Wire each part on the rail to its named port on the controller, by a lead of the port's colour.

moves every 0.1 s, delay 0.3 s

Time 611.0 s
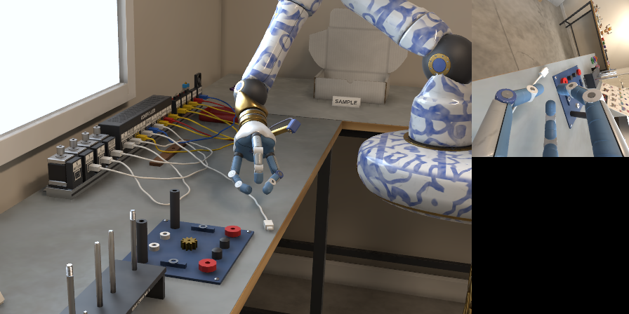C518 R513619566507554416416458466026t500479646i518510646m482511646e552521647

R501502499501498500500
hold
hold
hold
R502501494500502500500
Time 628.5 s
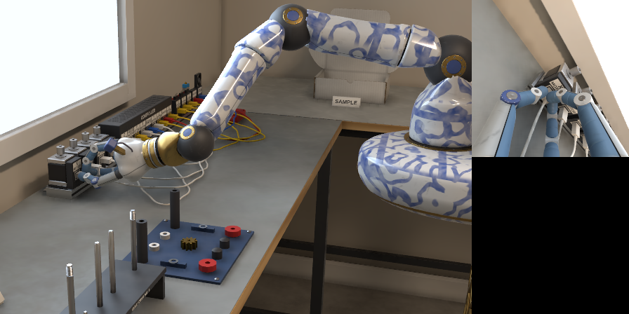C518 R424620587409534524509460591004t500487645i501501639m489510645e529546613

R501499500497499490500
Ri495498497m513485491
hold
hold
R501499500t500506497i497499498m507492495
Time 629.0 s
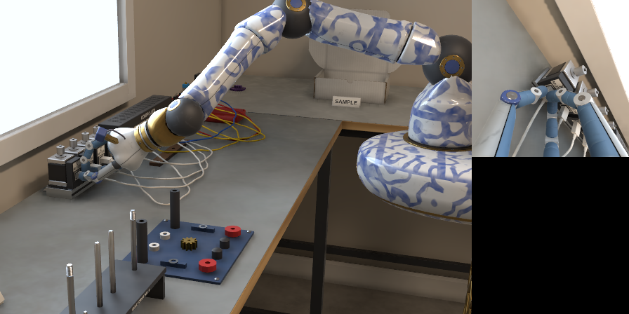C518 R425619587418553521501465594004t500486645i501501639m489510645e530541614

R500498501t500500499i500500499m500500499
Rt500499500i501501500m499500500
Rt500499500i502501501m499501500
R502499500t500499500i503502501m499501500
Rt500498500i503502501m498501500
R503499499
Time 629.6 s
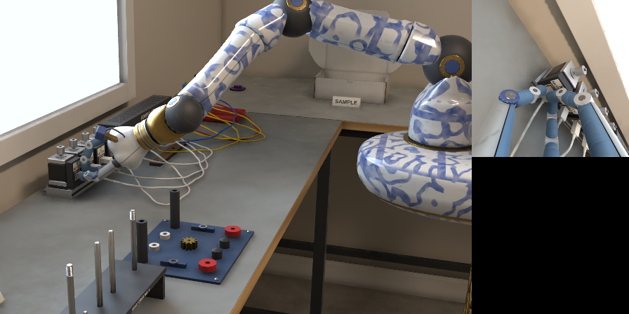C518 R425619587418554521501465594007t500484646i501501639m488511646e531540614

R505498499
R509494498t500499500i505503502m499499500
R512490498t500498500i509505504m498499500
R515485498501500499500t500498501i510506506m497499501
R518481500502500498500t500498501i509505505e508479506
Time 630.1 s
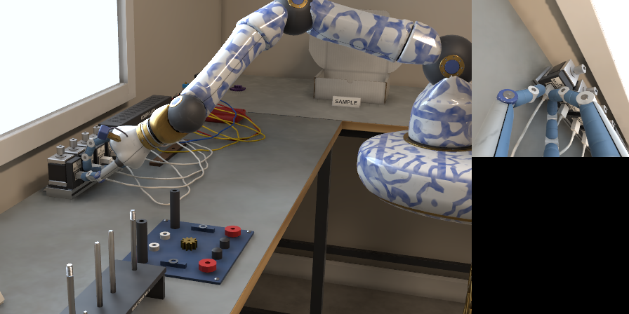C518 R426618587418553521501465594012t500482646i505503640m486512646e531539615

R520479503503500496500e511476507
R520479505504499496500i504502501m499500500e512475506
R516483505504499496500
R511488504503499497500
R505495502
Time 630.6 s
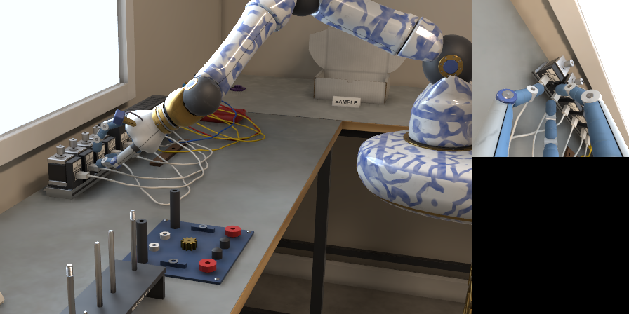C518 R435610587420556522499462593024t500479647i516509646m483511646e535530617

R501498501
hold
hold
R500500500
hold
